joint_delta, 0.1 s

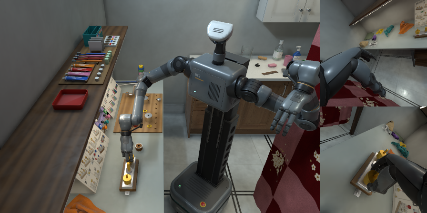R joints 24 56 -45 103 61 -45 -6, 562 -193 82, -1 0 -100, 69 72 -1, 38, tips 16 19 123, 26 74 124, 6 73 124, -13 41 58. L joints -24 67 89 135 107 -114 23, 266 441 545, 0 0 -100, -100 0 0, 96, tips 17 13 122, 29 -106 123, 6 -107 125, -18 -107 121. Torso joints 776. Base. Camera 1124 593 1158, -58 -56 -60, -69 72 0

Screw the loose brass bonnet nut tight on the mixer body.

R413426548540194431846485t503518496i499491498m500492497r500500499 L500500502498501498499500 T499 B500500500
